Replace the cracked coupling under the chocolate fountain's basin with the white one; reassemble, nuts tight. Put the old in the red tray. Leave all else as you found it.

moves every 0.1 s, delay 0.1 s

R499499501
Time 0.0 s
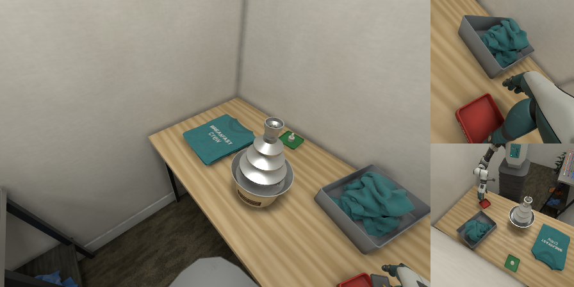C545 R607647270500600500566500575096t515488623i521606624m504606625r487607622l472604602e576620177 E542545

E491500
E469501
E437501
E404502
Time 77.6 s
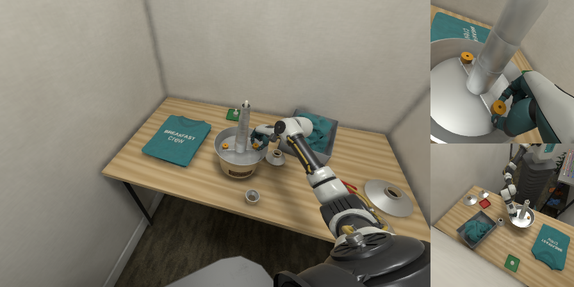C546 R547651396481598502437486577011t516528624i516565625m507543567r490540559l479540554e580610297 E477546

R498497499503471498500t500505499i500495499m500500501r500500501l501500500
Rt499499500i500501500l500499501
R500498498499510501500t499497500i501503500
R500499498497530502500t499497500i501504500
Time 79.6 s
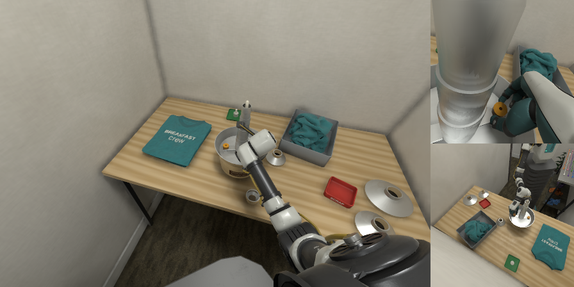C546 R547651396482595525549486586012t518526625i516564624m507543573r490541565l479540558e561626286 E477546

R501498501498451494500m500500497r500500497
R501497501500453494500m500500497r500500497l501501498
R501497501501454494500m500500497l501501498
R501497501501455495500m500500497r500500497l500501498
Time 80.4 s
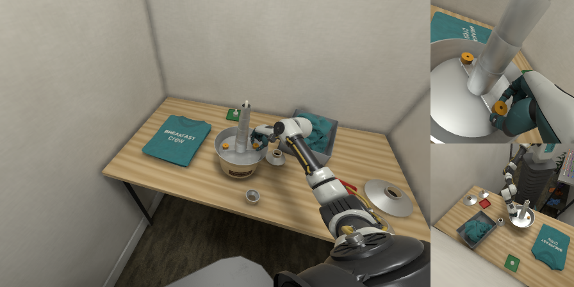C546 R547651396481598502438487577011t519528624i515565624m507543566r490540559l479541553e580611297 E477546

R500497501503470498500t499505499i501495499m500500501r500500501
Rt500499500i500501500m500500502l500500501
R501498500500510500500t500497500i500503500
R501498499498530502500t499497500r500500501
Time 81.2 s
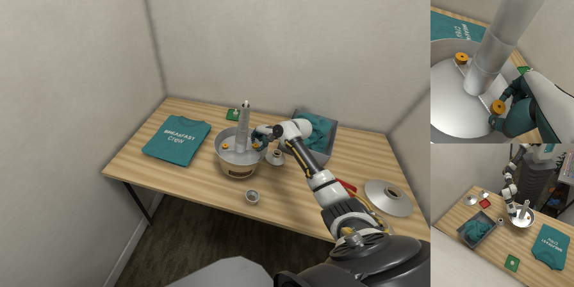C546 R547650396480598507464486592017t519524624i515568624m507543568r490540560l478541554e580613292 E477546

R498499498499544506500r500500502
R499499498500545506500t498499500r500500502l500500502
R499500497501547506500t498499500i500501500m499500502r500500502
R499500497501549505500t498505500i500495500m499500503r500500504l501499504
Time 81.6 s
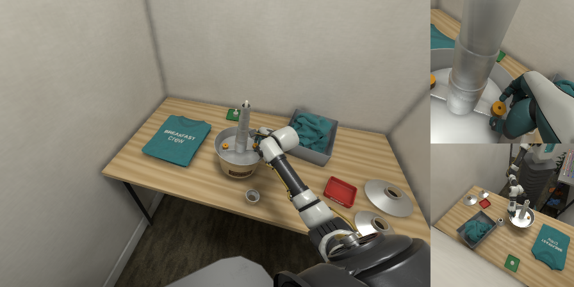C546 R547650396479596518517486598019t517523624i515570625m507543571r490540562l478540556e573621287 E477546

R498500498502552505500t499505500
R497500498503553505500l501499502
R496500498503537503500t500501500
R497499499501515500500t502508498i501493498m500501499r500500499l500500499
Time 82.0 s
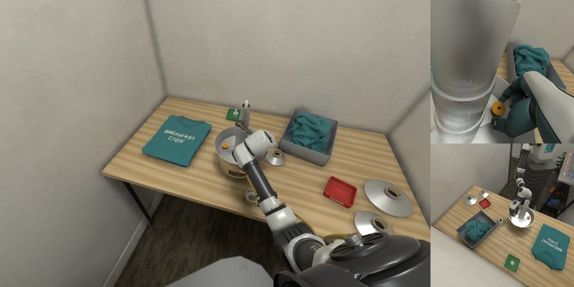C546 R547650396489594534576487563015t514525624i515566626m506543574r490540566l479539560e552627286 E477546

R501500501498485498500t502515496i502486495m500500497r500500497l500500497
R503499501496461496500t502513497
R503499501496450495500t501514496i502487496m500500497r500500497
R501498501497448494500t499517495i502486496m500500497r500500497l501501498
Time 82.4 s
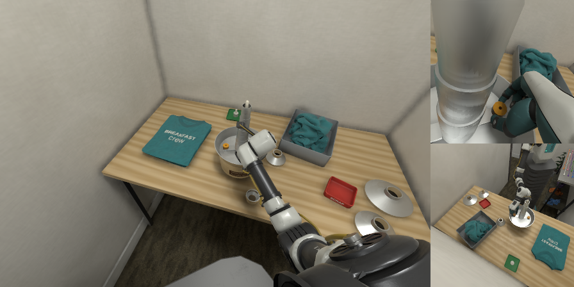C546 R548650396484595527556486581013t517526624i516564624m506543571r490540563l479539557e556627286 E477546

R500498501498450494500t498519494i502485495m500500497l501501498
R500498501500453494500i502484495m500500497r500500497l501501498
R500498501501455495500t497518495m500500497r500500497l500500498
R500498501501456495500m500500497l500500498
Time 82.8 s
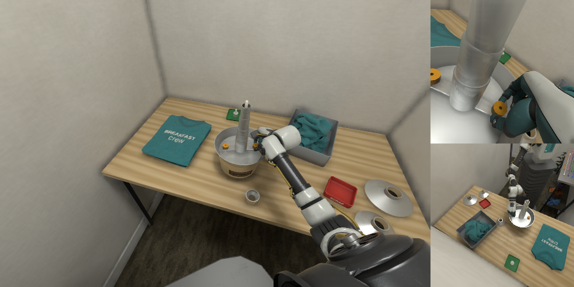C546 R547651396478597511485486598012t517527624i515564625m506543567r490540560l479540554e578617289 E477546

R500498501501457495500
R500498501502457495500m500501498r500501498l500501498
R500498500504457496500
R500498500504459497500t497513496i502487496
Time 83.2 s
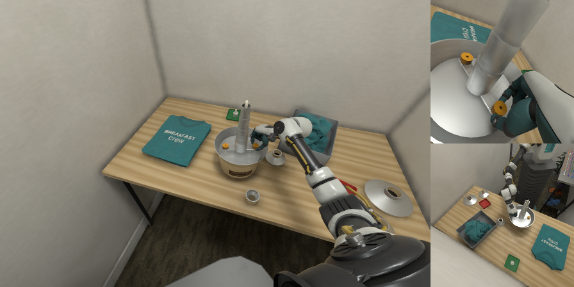C546 R547651396482598502438487577012t517528624i515565625m506544564r491540558l479541552e580611297 E477546

R500497500503470498500t499504499i501495499m500499500r500500501l500499501
Rt500499500i500501500m500499501r500499501l500499501
R501498499500510501500t500497500i500503500
R501499498497530502500t499497500i500503500
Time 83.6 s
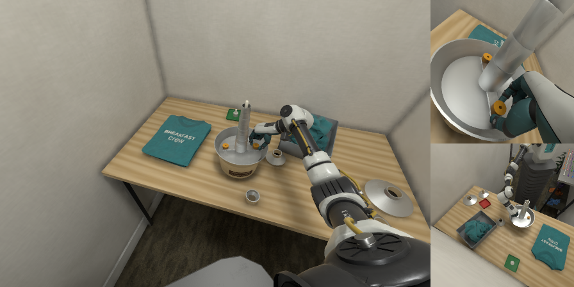C546 R547650396484599499416487553014t518526624i515567625m506543564r491540558l478540553e576605306 E477546

R500499497496540504500
R499498497497542505500
R498498497498542505500t499499500i500501500m500500503r500500502l500500502
R498498498499543505500t499499500i500502500m500500506l501498503
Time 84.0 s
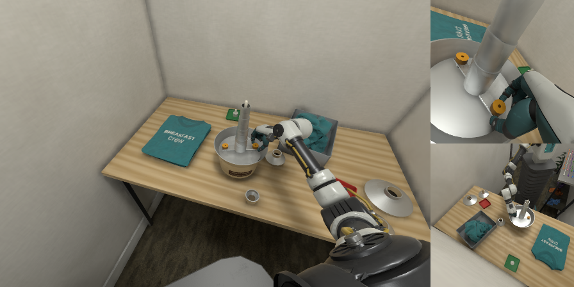C546 R547650396479598506463486592018t517524624i515569625m506543565r491540558l478540553e580613293 E477546

R498499498499545505500m500500506r499501505l501499505
R498500498500546506500t499499500m500500503r500500504
R499500498501548506500m500500502
R499500498501549505500t499504500i500496500m500500504r500500504l500500502
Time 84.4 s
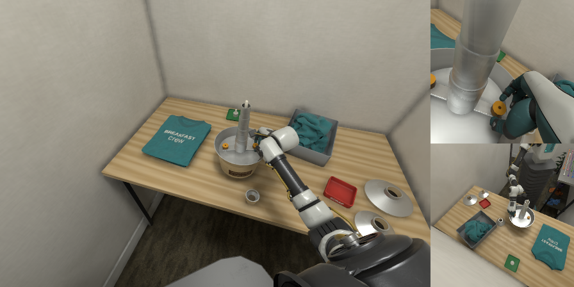C546 R547650396478596518517486598019t516523624i515571625m506543571r490540563l479539558e573621287 E477546

R498500497502552505500l500500502
R497500497503552505500
R496499498503537503500t500499500i500496500
Rt501502500i500498500m500501500r500500499
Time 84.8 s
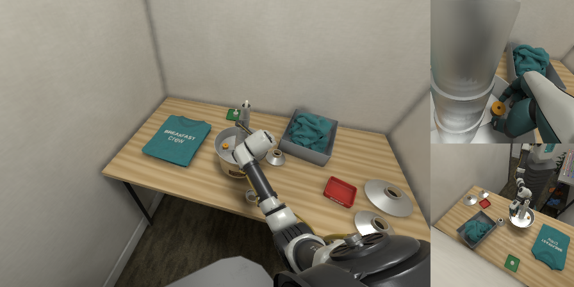C546 R547650396489594534576486564015t514525624i515568625m506543574r490540566l479539560e552627286 E477546

R500500499500504500500t501509498i501492498m500501498r500500498l500500498
Rt502516496i502486496m500500497r500500497
R500499499t502520494i502483494m500500497r500500497l501500497
R500499500498491498500m500500497r500500497
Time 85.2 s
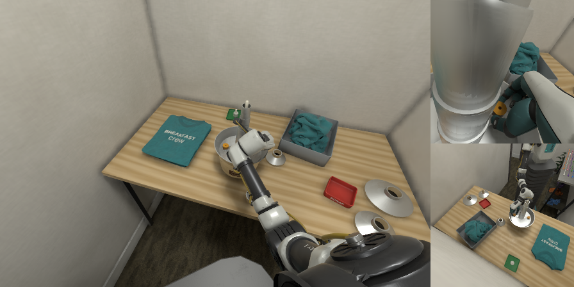C546 R547650396491593535581486558012t515527624i516564625m506544572r490540564l479539558e548627287 E477546

R501499501497471497500t501520495i502484495m500500497r500500497l501501497
R502498501496454495500m500500497r500500497
R502498501497448495500m500500497r500500497l500500498
R501498501498449494500m500500497r500500497l500500498
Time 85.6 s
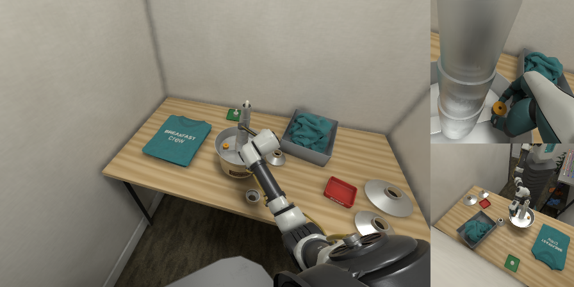C546 R548650396483595525548486586012t516527624i515564625m507544569r490540561l479540555e558626286 E477546

R500499501499452494500
R499499501500454494500t498519494m500500497r500501498l500501498
R499498501501455495500
R500498501502457495500
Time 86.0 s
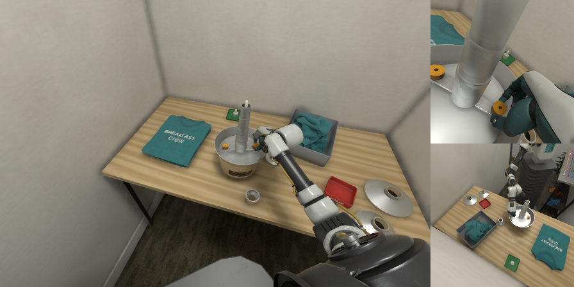C546 R547650396479597509477486596011t517528624i515564625m507544565r491541558l479541552e579616291 E477546

R500499501502457496500i503483494m500501498r499501499l500501499
R500499500503457496500
R499498500504457496500
R499498500504464497500t499509498i502491498
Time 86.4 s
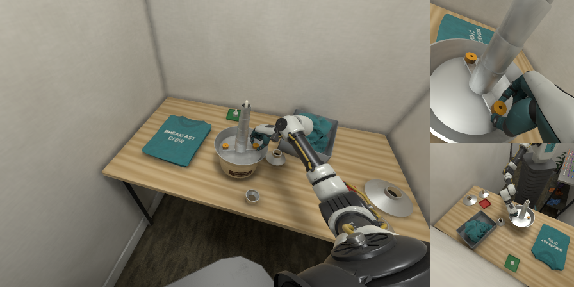C546 R547650396482598501432486572012t517529624i515565625m507545563r490541557l478541552e580609299 E477546

R499498500502477499500t500499500i500499500m500499501r501500500l500499500
R500498499500498500500t500497500i500502500
R500499499498521501500t499496500i499504500
R500499498497537503500t499497500
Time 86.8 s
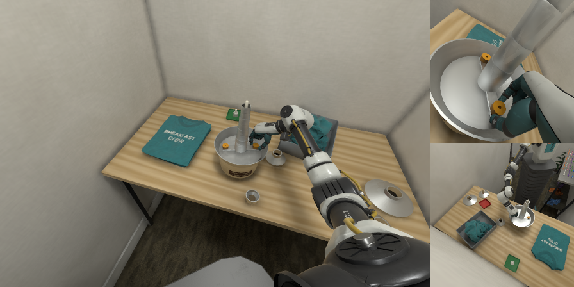C546 R547651396483599500423487562015t517525624i515567625m507544564r491541557l478541552e578607303 E477546

R500498497497542504500
R499498496498542505500t499498500i500501500m500500505r499499504l501499502
R498498497498542505500i500501500m500500506l501499505
R498499498499543506500t498499500i500501500m500499507r499501505
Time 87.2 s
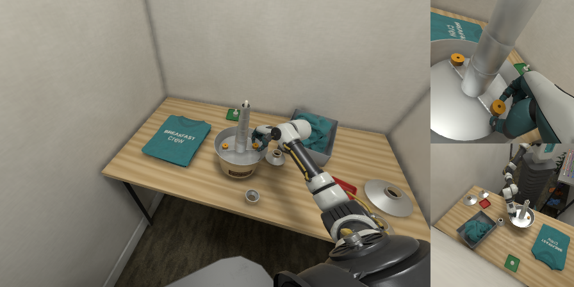C546 R547650396479598508470486595019t516523624i515570625m507544568r490540560l479540554e580614291 E477546

R498499499500545506500i500501500m500500506r500500505
R499500498500547506500i500501500m500499503r500500504l500500502
R498500497501549506500m500500502r500499503l500500502
R498500497502551505500t500505500i500496500m499501502r500500502l500499503
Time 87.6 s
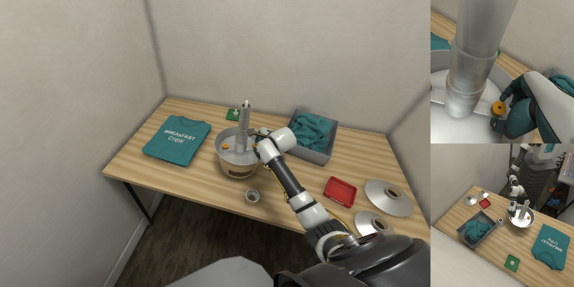C546 R547650396479596520525486596020t515522624i515571625m507543573r490541564l479540557e571622286 E477546

R497500497503553505500
R497499498503546504500t500505500i500495500
R497499499502527502500t501500500i500498500
R499500500499500499500t501505499i500496499m500500499l500501500
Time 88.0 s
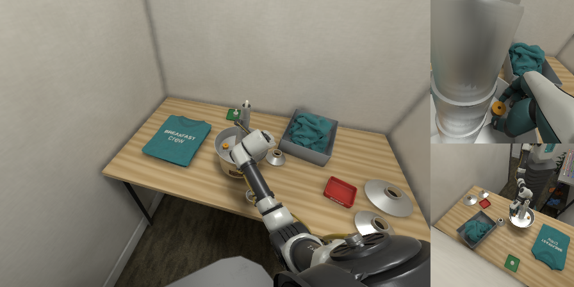C546 R547650396490593535579486560015t514526625i515567625m506544574r490541566l479539560e551627287 E477546

R502500501497472497500t502512497i501490497m500500497r500500497l501501498
R503499501496454495500t501517495i502485495
R502498501496448494500t501519494i503485495m500500497r500500497l501500497
R501498501497450494500t499520494m500500497r500500497
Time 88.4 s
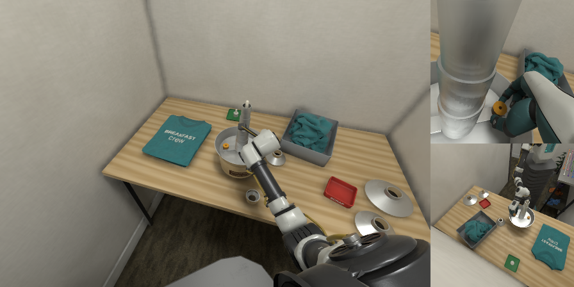C546 R548651396483595525549486586012t517527624i515564624m506544572r490541564l479540558e559626286 E477546

R500497501499452494500m500500497r500500497l500500498
R500497501500454495500t498518494i501485495m500500497r500500497l500500498
R499497501501455495500i501485495m500500497r500500497l500500498
R500497501502456495500
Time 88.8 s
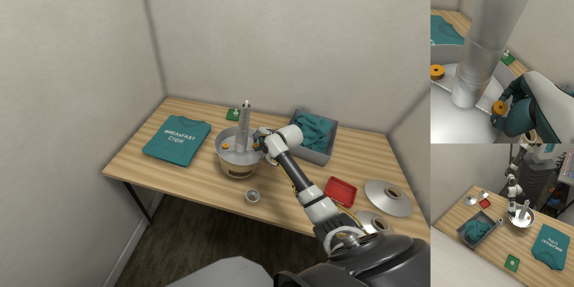C546 R547651396479597509477486596012t517528624i515565624m506544567r490540560l479539555e579616290 E477546

R500498501502457495500t498517495m500500497r500501497l500501498
R500498501503457496500
R500497501504457496500i503484495m500500497l500501498
R500497500504464498500t499509498i502492498m500500499l501500500
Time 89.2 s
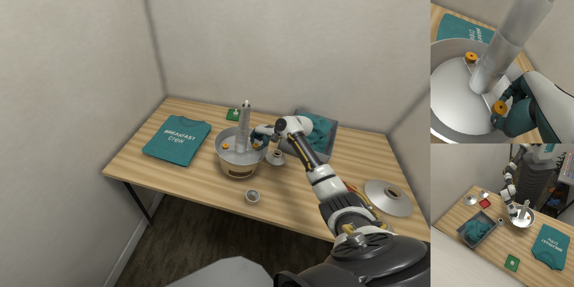C546 R547651396483598501427487567011t518528624i515565624m506544564r490541557l478540552e579608302 E477546

R499497500502477499500t500499500i500499500m500500502r500499501l500499501
R500497499500498500500t500498500i499502500m500500502
R500498499498521501500t499497500i499503500
R500498497497536503500
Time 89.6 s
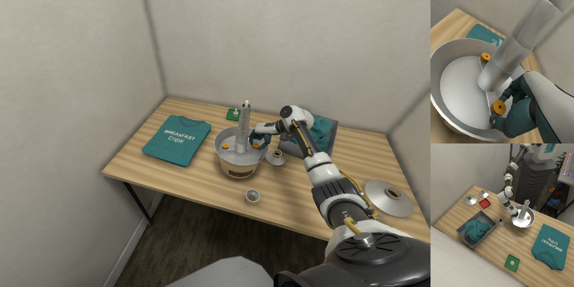C546 R547650396483599500419487557015t518526624i515567625m506544565r490540558l478540553e576605306 E477546

R500498496497542504500
R499498497497542505500t499499500m500500502r500500502l501500502
R498499498498542506500t499499500i500501500m500499503r500500503
R498499499499543506500t499499500r500500503
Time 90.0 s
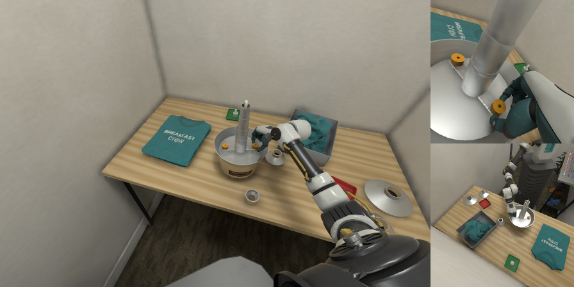C546 R547650396479597507470486595017t517524624i515569625m506543567r490540560l479539555e580614291 E477546

R499499498500545505500t499498500m500500505r500500503l500500502
R499499497500547505500t499498500i500501500r500501503l500500503
R498499497501548506500i500501501m500501504r500501503
R498500498502551506500t499504501i500497501m500501503r500500503l500500503
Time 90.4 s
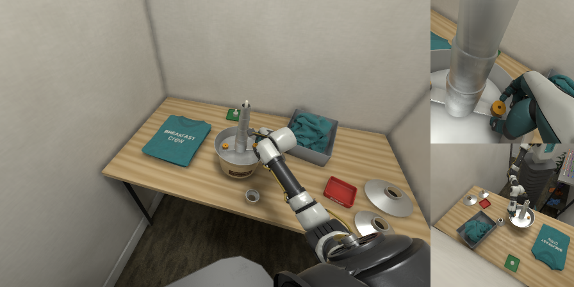C546 R547650396479596520525486596019t516523624i515571625m506543571r491541563l479539557e571622286 E477546

R498501498503554505500t499504500
R497500498503546503500t499504500i500494500m500500502
R497499498502526501500i500497499
R499499500500500499500t501508499i501492498m500500499r499500499l500500499
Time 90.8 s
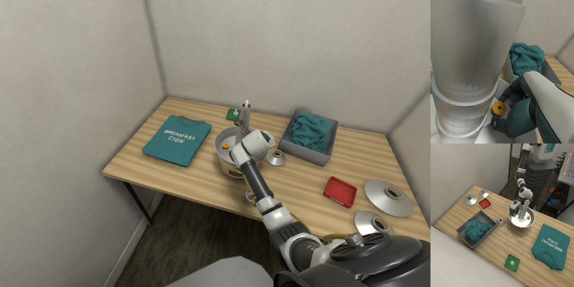C546 R547650396490593534579486560015t514525624i515567626m506544574r491540566l479539560e550627287 E477546

R502500501497472497500t502514497i502486496m500500497r500500497l501500497
R503499501495454496500t502519494i503481494
R502498501496448495500t501520494i503483494m500500497r500500497
R501498501498450494500t499521493i503483494m500500497r500500497l501500498
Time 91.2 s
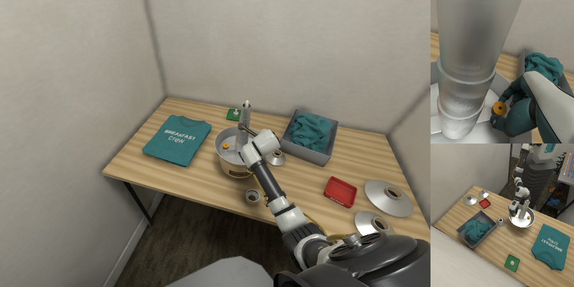C546 R548650396482595525548486586012t517527624i516564625m506544571r491540563l479539557e559626286 E477546

R500498501499452494500t498520494m500500497l500500498
R500498500500454494500m500500497r500500497l500500498
R500498501501455495500m500500497r500500497l500500498
R500498501501456495500
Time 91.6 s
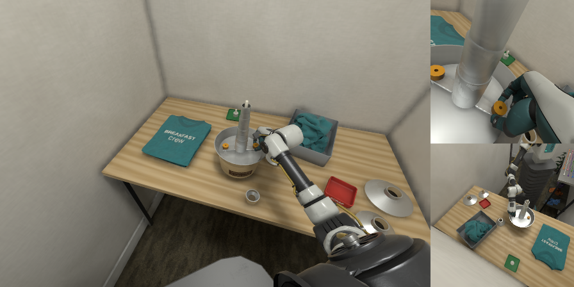C546 R547650396479597509477486596012t517527624i517564625m506544567r491540559l479539554e579616290 E477546

R500498500502457495500m500500497r500501498l500501498
R500498500503457495500
R500498500504457496500
R500497500503464498500t499510498i501490498
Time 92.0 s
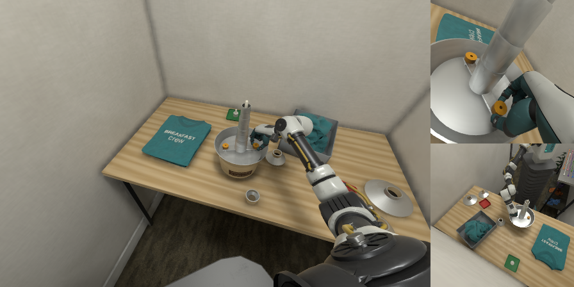C546 R547650396482598502432487573012t517528624i517565625m506544565r491541558l479540552e580610298 E477546

R500497500502476499500t500499500i500499500m500500501r500499501l500499501
R500498500500498500500t500497500i500502500
R501499499498521501500t499496500i500503500
R501499497497536503500
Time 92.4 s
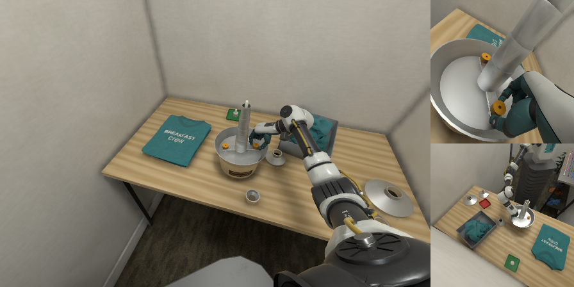C546 R547651396483599500423487562016t517525624i517567625m506544565r491540558l478539553e578607303 E477546

R500498496497542504500
R498497497498542505500
R497498498498542505500
R498499498499543506500m500500501
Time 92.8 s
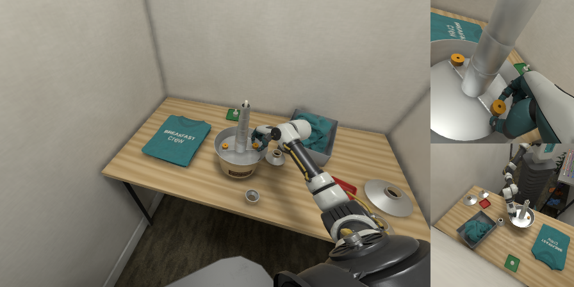C546 R547650396479598508470486594018t517523624i517569626m506544565r491540558l478539553e580614292 E477546

R499499498499545506500t499499500i499501500m500500504r500500502l500500502
R499499498500546506500i499502500m500500506r499501505l501499503
R499499498501548505500t499499500m500500506l501500505
R498500497502551505500t499505500i499495500m500500505r500500506l500500505
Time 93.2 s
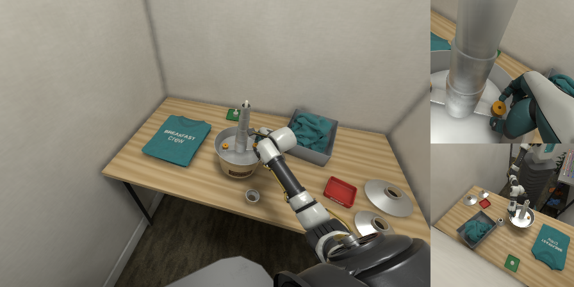C546 R547650396480596522533486593020t516523624i516571626m506544571r490540562l479539556e567624285 E477546

R497501497503554505500t499505500i499495500l500500503
R497500498503546504500i499494500r500500502
R497499499502526501500t500502499i500498499
Rt501508498i501491497m500500499r500501498l500500499
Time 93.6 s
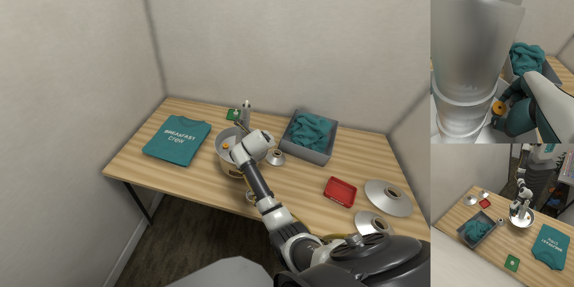C546 R547650396490593534579486560014t514526624i515566626m507543574r490540566l479539560e550627287 E477546

Rt502516496i503485495m500500497r500500497l501500497
Rt502519495i503482494
R500498499500498500500m500500497r500500497l501501497
R500499500498481498500t502520494i502483494m500500497r500500497l501501497
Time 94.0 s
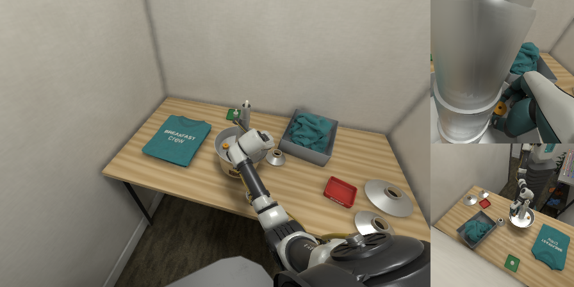C546 R547650396491593534580486558012t515527624i516564625m507544571r490540563l479539557e547627288 E477546

R501499501496461496500m500500497
R502498501496450495500m500500497r500500497l500500498
R502498501498449495500
R500498501499451495500m500500497r500501497l500500498
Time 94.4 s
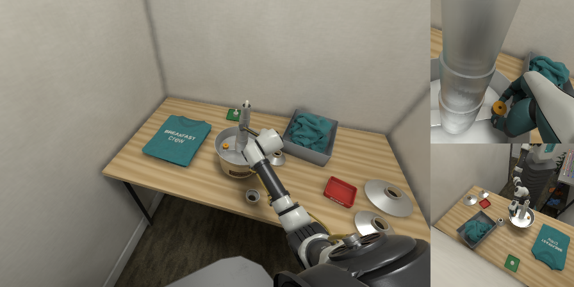C546 R547650396481596523541486590012t516527624i515564625m507544568r490540560l479540554e561626286 E477546

R499498501500453494500
R499498501500454494500m500500497l500501498
R499498500501456495500m500501498r499501498
R499498500502457495500
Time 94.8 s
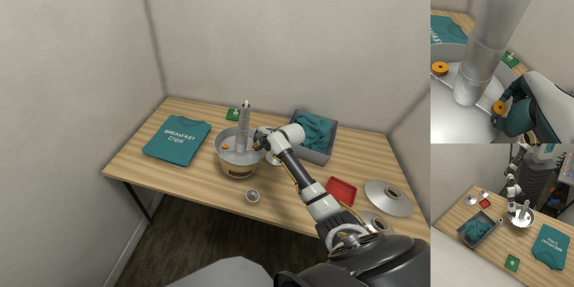C546 R547650396479598507470487594012t517528624i515564625m507544564r490541557l479541552e579615292 E477546

R499498500503457496500
R499498500503457496500t499518494i503482494m500501499r500502499l500501499
R499498500503459497500t499514496i502486496m500500499r500501499
R499497499503470498500t500505499i501495499m500499500r499500500l500500501
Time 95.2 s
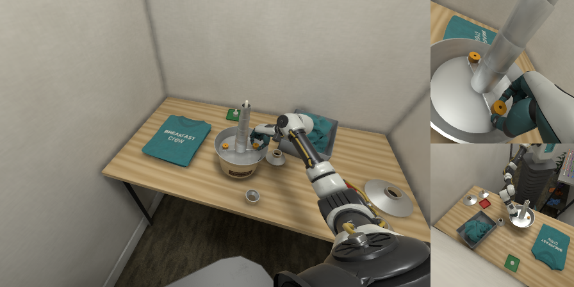C546 R547650396483598501427487567012t517528624i515564625m507545563r490543556l478541551e579609300 E477546

Rt500499500i500501500m500499501r500499501l500499501
R500498498499510501500t500497500i500503500m500500501
R501499498497530502500t499496500i500503500
R501499497496540503500
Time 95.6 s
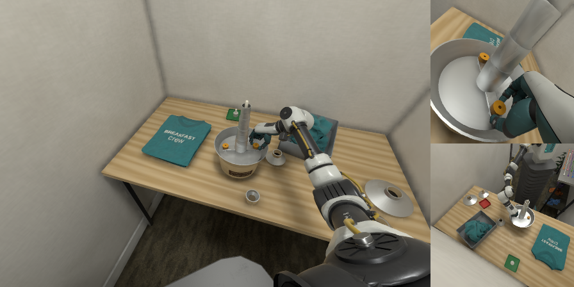C546 R547650396483598500427487567016t517525624i515568625m507544564r490542557l478541552e579607301 E477546

R499498497497542504500
R498498498498542505500
R498499498499543506500i500501500m500500502r500499501l501500501
R498499498500545506500t499499500i500502500m500499505r500500503l501499504
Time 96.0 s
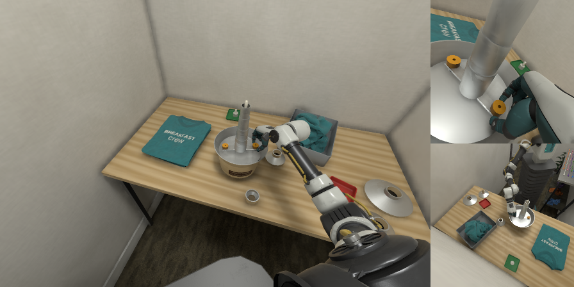C546 R547650396479597509477486596019t517523624i515569625m507545564r490542557l478541552e579615290 E477546

R498499497500546506500t498499500m500500506r500499503l501499503
R499500497501547505500m499500506r500499507
R499500497501549505500t499504500i500496500m499500506r500499507l500499505
R498500498502552505500
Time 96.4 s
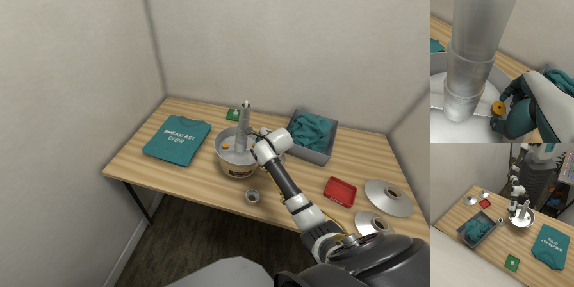C546 R547650396480596522533486593020t515523624i515571625m506544571r490540562l479540555e569623285 E477546

R497500498503553505500
R496500498503537503500t500499500i500499500m500500501
R497499499501515500500t501505499i501496499m500500499r500500499
R501500500498485498500t501511497i501489497m500500497r500500497l501501498
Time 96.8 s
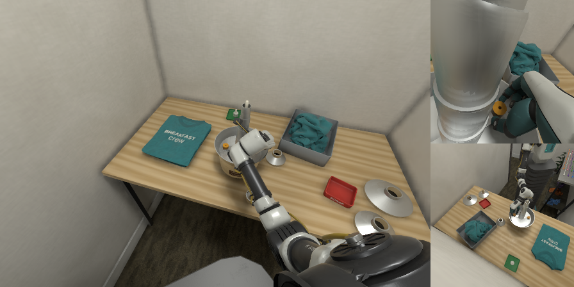C546 R547650396491593535580486558016t515525624i515567625m506544574r490540566l478539559e549627287 E477546

R503499501496461496500t502519495i503482494
R503498501496450495500t501519495i502483495m500500497r500500497l501501497
R502498501497448494500m500500497r500500497
R500498501498451494500m500500497r500500497l500500498
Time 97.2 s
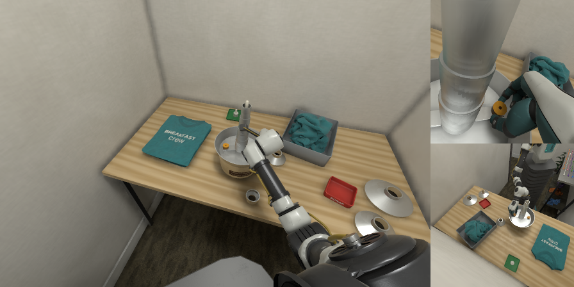C546 R547650397480596521533486594012t517527624i516564624m506544570r490540563l479540556e566624286 E477546

R500498500499453494500m500500497r500500497l500500498
R500498500500455495500t498519494m500500497r500500497l500500498
R500498500501455495500m500500497l500501498
R500498501502456495500t497518495m500500497r500501497l500501498
